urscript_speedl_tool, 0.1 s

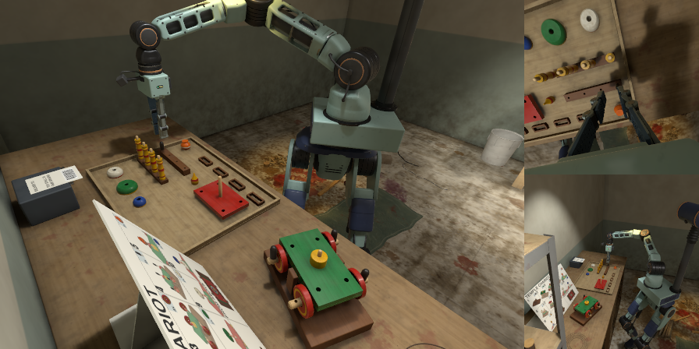R -311 429 861, 0 100 -1, -67 1 74, 28. Base. Camera 535, 3 56 83, 100 -4 0

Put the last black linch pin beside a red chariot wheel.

speedl(in_tool([-0.003, 0.014, 0.072, 0.00, 0.00, 0.00]), a=5)
rq_move(202)
set_base([0.000, 0.000, 0.00])
